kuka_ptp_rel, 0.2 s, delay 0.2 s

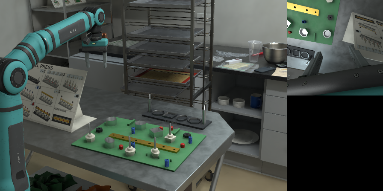R joints -29 1 81 0 98 -23, 581 288 306, 0 0 -100, -79 62 0, 68. Camera -188 -1311 799, 50 79 -35, 84 -55 -3

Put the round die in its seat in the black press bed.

PTP_REL {A1 0.99, A2 0.18, A3 4.65, A4 -0.24, A5 -4.93, A6 -1.75}
